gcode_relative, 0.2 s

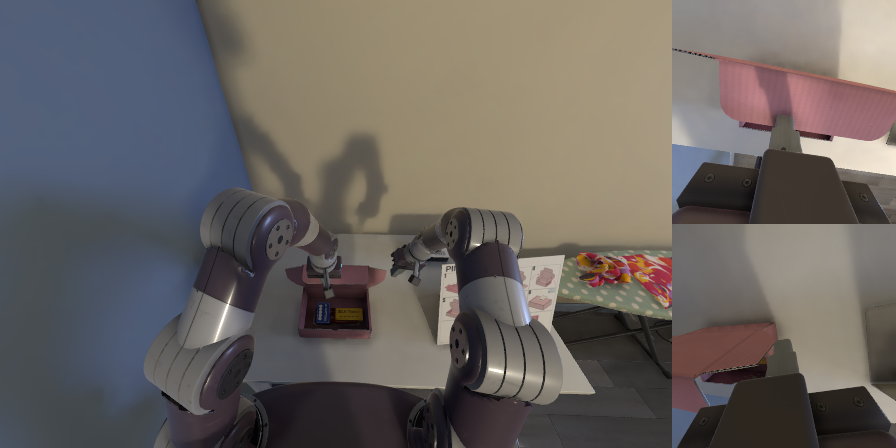R 506 -195 965, 17 27 -95, 5 -96 -27, 0. L 435 39 1015, 18 -1 -98, 0 -100 1, 0. Base. Camera 25 0 1650, 73 1 -69, 2 -100 0

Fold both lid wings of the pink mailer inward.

T1 G91 G1 X-0.3 Y0.0 Z0.2
T2 G91 G1 X1.7 Y0.1 Z-15.2
